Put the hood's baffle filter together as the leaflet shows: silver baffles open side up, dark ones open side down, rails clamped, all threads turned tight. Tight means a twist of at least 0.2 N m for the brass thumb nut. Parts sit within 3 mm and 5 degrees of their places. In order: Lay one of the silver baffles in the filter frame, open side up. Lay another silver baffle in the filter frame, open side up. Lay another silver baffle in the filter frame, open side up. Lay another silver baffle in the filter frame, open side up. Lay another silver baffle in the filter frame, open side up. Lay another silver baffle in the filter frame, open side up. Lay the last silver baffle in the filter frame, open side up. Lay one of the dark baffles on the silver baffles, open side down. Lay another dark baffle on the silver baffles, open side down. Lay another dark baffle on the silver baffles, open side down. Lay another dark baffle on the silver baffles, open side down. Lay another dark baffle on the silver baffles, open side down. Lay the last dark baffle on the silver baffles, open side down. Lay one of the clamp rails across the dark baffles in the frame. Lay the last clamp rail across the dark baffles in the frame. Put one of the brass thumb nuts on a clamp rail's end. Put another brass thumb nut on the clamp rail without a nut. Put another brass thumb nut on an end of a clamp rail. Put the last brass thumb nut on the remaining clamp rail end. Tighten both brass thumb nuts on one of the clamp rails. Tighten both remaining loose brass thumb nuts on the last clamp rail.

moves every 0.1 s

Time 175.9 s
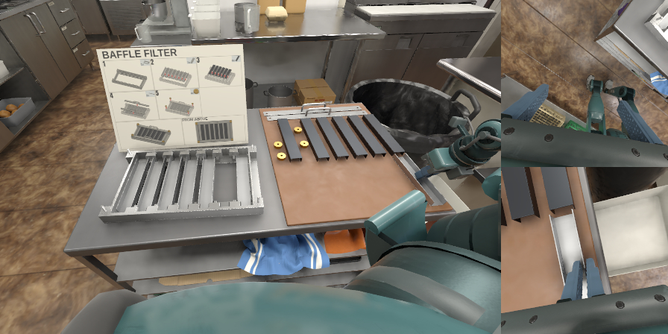C545 R620617357496594534599500511004e623553264 L401563264500600500586500550110e371530198 E470546

hold
R500497500
R500485500
R500475500
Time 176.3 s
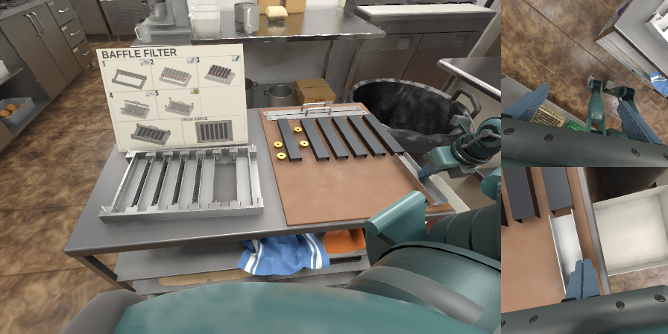C545 R621615357496594534599500511001e623552264 L401563263500600500586500550110e371530197 E470546

R500474500
R500480500e500499499
R499490500
hold
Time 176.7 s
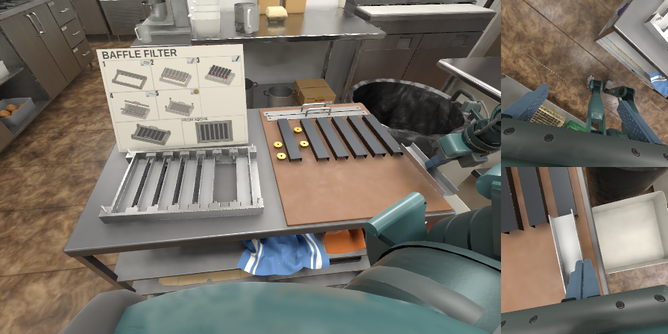C545 R620607357496594534599500511001e623551263 L401564264500600500586500550110e371530198 E470546

R500500500
hold
R496498501
R484494501
R471491501
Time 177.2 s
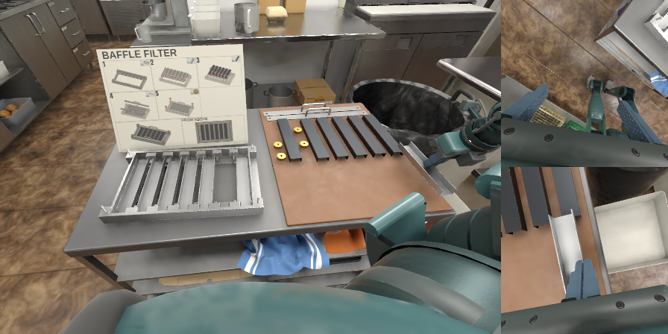C545 R618606357496594534599500511001e623551264 L401564263500600500586500550110e371530197 E470546

R459491502e500499507
R451493503
R448496503500501500500
R448499502e500496520
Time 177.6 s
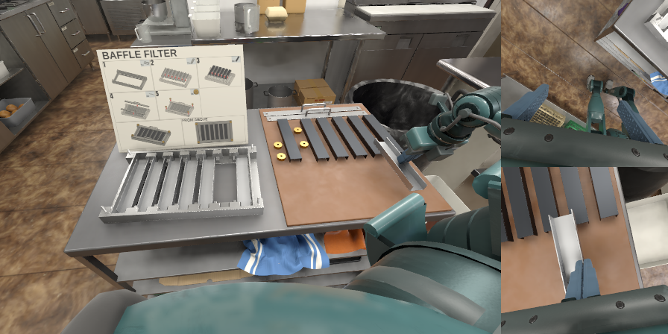C545 R598603358497594534599499511001e623549268 L401564264500600500586500550110e371530197 E470546

R448500502e499497523
R448500502500500501500e497496528
R447500502
R448500502
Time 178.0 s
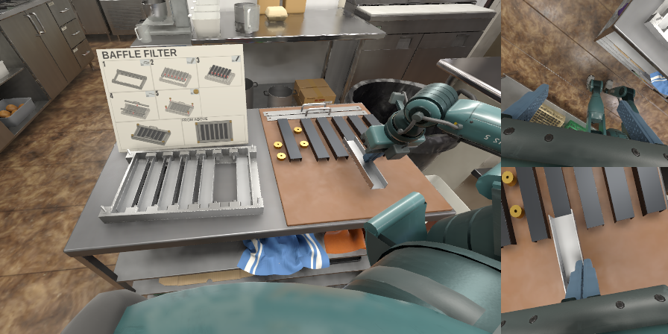C545 R575603359497594534599500510001e622547281 L401564264500600500586500550110e371530198 E470546

R447500502500501500500
R448500502
R448499503
R448499502
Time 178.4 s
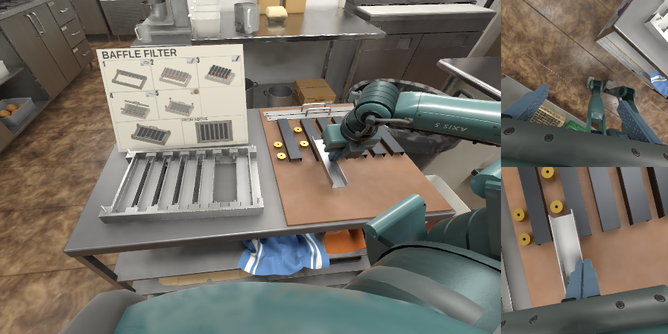C545 R552603360498594534600499509001e616540301 L401564264500600500586500550110e371530198 E470546

R448500502
R447500502500501501500
R448499502e459482543
R447500502
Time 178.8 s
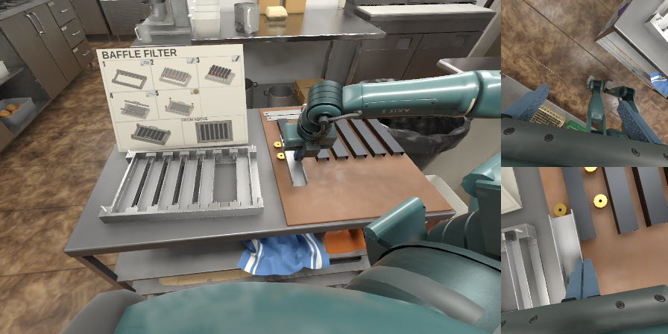C545 R529603360498594534600500508001e600533321 L401564264500600500586500550110e371530197 E470546

R448499503
R448500501500500500500
R447499501
R448500501e450492521
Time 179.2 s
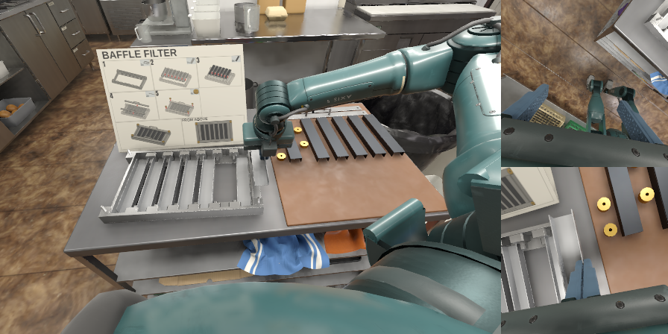C545 R507603361498594534600499508001e578528335 L401564264500600500586500550110e371530197 E470546

R450500502500501501500
R456503502
R469509501
R484512501
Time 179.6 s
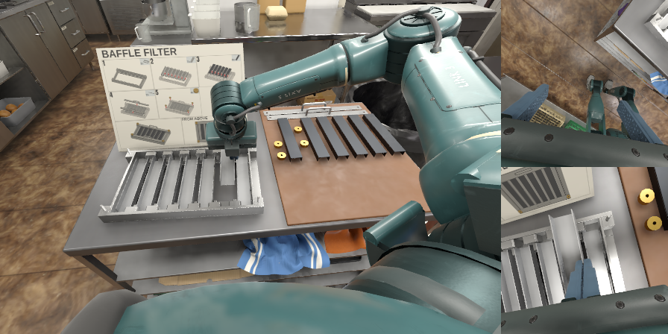C545 R488604362498594534600499507001e560527341 L401563264500600500586500550110e371530198 E470546

R494507500
hold
R500500500
hold
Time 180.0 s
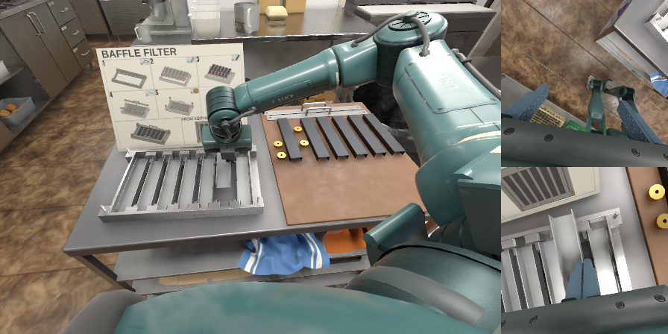C545 R487606362498594534600500507001e558528341 L401563264500600500586500550110e371530198 E470546

R501501498
R501502491501500500500
R501504487503500500500
R501505487503499500500
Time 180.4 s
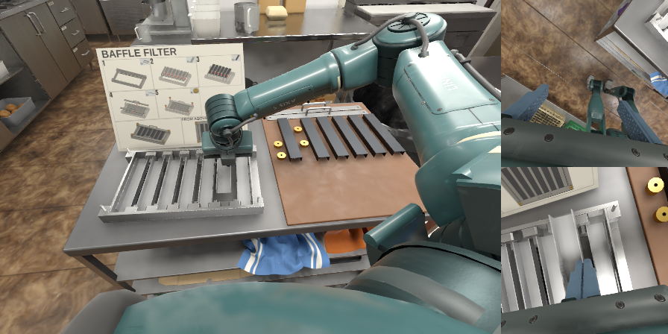C545 R487607359498593537600500507001e558529341 L401563264500600500586500550110e371530198 E470546

R501506490503499500500
R500508495504500501500
R500509497
R500508497501500500500
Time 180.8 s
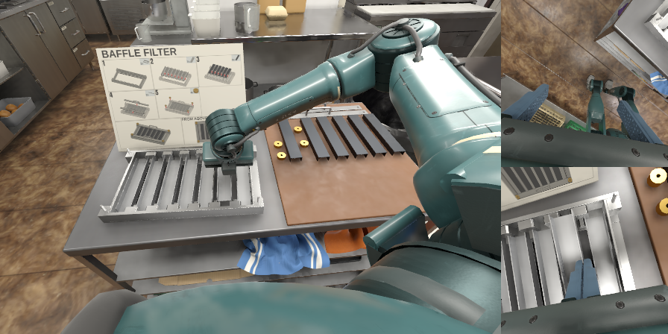C545 R487611356497591541600500507001e557531341 L401563264500600500586500550110e371530198 E470546

R501508496
R501508498498500500500
R500509500497500500500e496501500
R500510500496500499500 Le500498499
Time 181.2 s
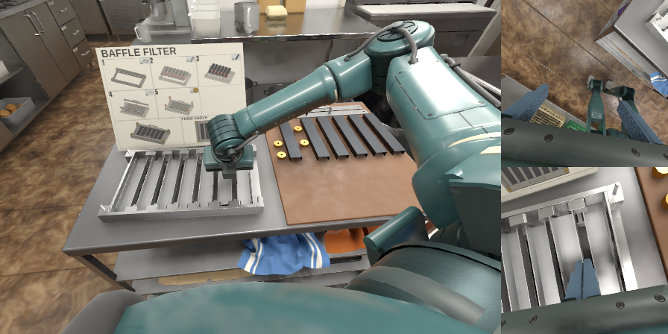C545 R487614356498592538600500507001e556531341 L401562263500600500586500550110e371530198 E470546

R500509500496500499500
R500509500497500500500
R500507500498500500500
R500503500
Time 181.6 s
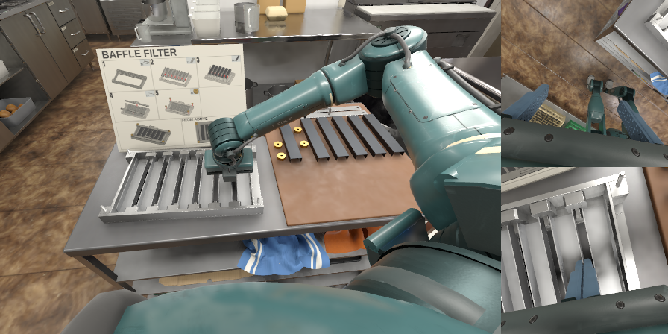C545 R487618356498594535600499507001e555533342 L401563263500600500586500550110e371530198 E470546

hold
R500501500
hold
R500500500
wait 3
R500500500500500500510
R500500500500500500507
hold
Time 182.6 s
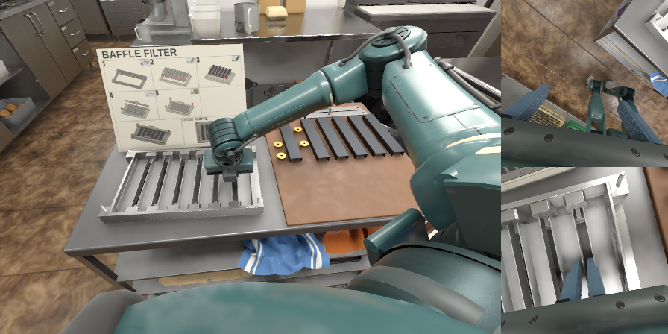C545 R487618356498594535600499507011e555533342 L401563264500600500586500550110e371530197 E470546

hold
hold
hold
R500499500
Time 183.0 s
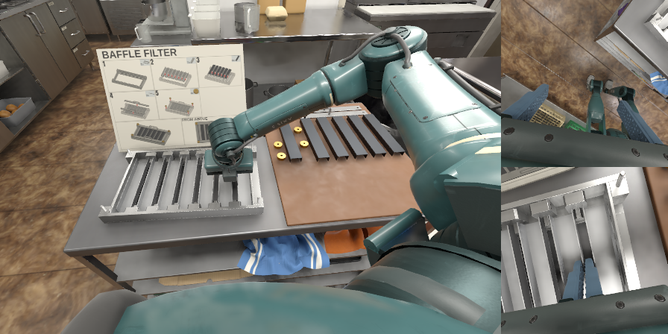C545 R487618356498594534600499507005e555533342 L401563264500600500586500550110e371530197 E470546

R500495500
R500490501
R500484501
R501479501499500500540
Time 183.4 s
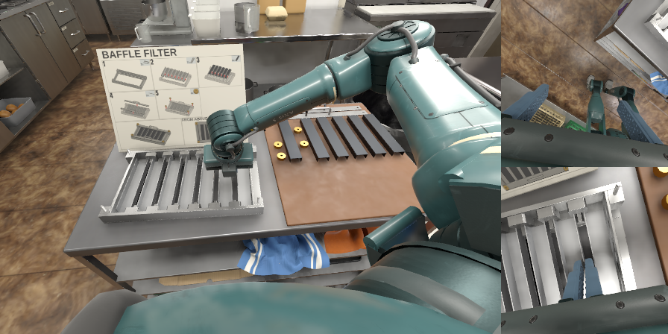C545 R487613356498594534600499507005e556531341 L401563264500600500586500550110e371530197 E470546

R504475504
R509476511
R520483524
R530491535500499500500e528496493
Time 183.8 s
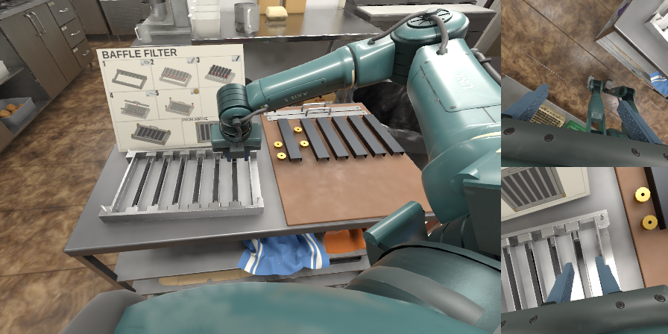C545 R494604363498594534600500507040e563527340 L401563264500600500586500550110e371530198 E470546

R535498540e529498492
R535499541501499500500
R535500541
R535500541500499500500
